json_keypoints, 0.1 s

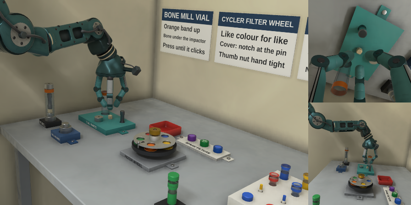R 634 -75 919, 0 0 -100, -88 47 0, 23, tips 0 -20 153, 17 10 153, -17 10 153. Camera -219 -657 1230, 86 43 -28, 46 -89 5
{"arm": {"points": [633.9, -75.6, 1038.5, 653.4, -85.3, 918.5, 615.0, -64.9, 918.5], "thumb": [0.0, -20.3, 152.6], "index": [17.2, 9.9, 152.7], "middle": [-17.2, 9.9, 152.8]}}

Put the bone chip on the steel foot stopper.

{"arm": {"points": [634.0, -75.6, 1027.4, 653.7, -85.4, 907.5, 614.9, -64.8, 907.4], "thumb": [0.0, -20.6, 152.7], "index": [17.6, 10.3, 152.9], "middle": [-17.6, 10.3, 153.0]}}
